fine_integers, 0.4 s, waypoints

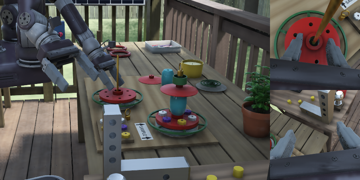R 94 -591 261, 35 -76 -55, -92 -40 -3, 94. L 355 -213 93, 33 -61 -72, -88 -48 0, 54. Camera -167 -1448 557, 42 84 -34, 90 -43 2
9430,-59087,26070,19997,-13324,10985,9400,35527,-21313,9251,22353,-13289,9080,5359

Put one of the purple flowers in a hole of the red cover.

9424,-59121,26024,19994,-13325,10978,9400,37316,-26113,18259,21765,-13968,8862,5359
